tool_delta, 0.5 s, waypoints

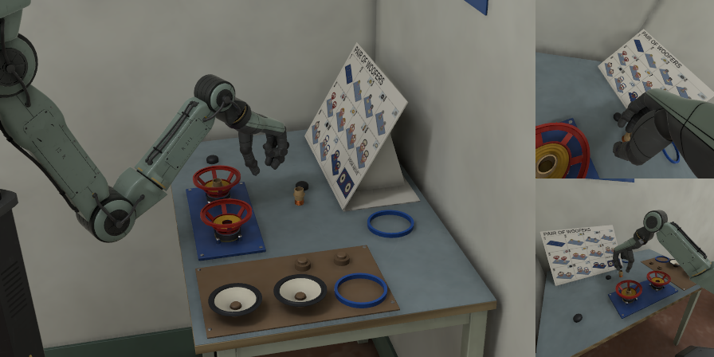R -51 896 1725, 4 100 1, 78 -4 62, 29, tips 19 32 149, 31 79 150, 8 80 150, -13 48 79. Base. Camera 999, -2 48 88, 100 5 0

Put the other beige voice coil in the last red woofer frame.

R444555531500501509501t500501500i500500500m500500500r500500500 B500500500
